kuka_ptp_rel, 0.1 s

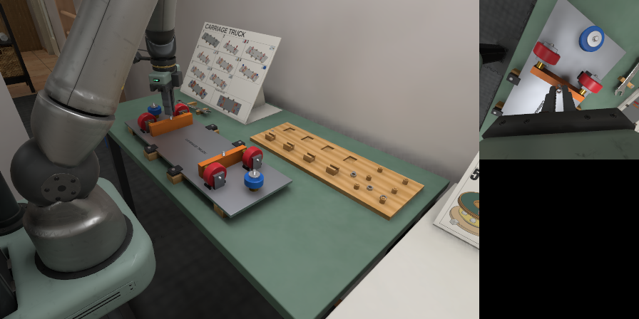R joints 6 31 60 114 -33 54 -59, 374 299 67, 0 0 -100, 77 64 0, 12. Torso joints 475. Base. Camera 27 -465 423, 53 65 -55, 78 -62 1

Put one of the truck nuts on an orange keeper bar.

PTP_REL {A1 -0.24, A2 0.15, A3 -0.20, A4 0.03, A5 -0.16, A6 -0.15, A7 0.17}
GRIP(6.9)
